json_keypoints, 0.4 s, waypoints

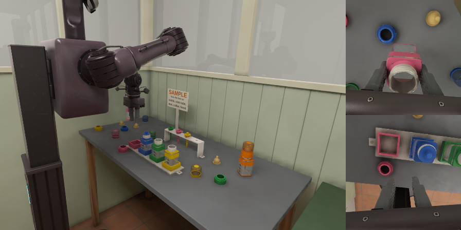R 326 46 191, 1 0 -100, 25 -97 1, 28. L 504 408 145, 0 -1 -100, 65 76 0, 51. Base. Camera -198 -867 518, 63 73 -27, 76 -65 4
{"right": {"points": [325.4, 46.2, 311.3, 320.3, 69.0, 191.2, 332.5, 22.3, 191.5]}, "left": {"points": [503.5, 409.1, 265.4, 527.0, 435.2, 145.4, 480.7, 381.5, 145.5]}, "base": [0.0, 0.0, 0.000]}

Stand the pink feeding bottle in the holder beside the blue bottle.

{"right": {"points": [328.2, 46.0, 310.5, 322.8, 68.8, 190.4, 335.0, 22.1, 190.7]}, "left": {"points": [506.0, 407.9, 264.6, 527.4, 431.9, 144.4, 484.8, 382.6, 144.7]}, "base": [-22.9, -15.2, 0.122]}
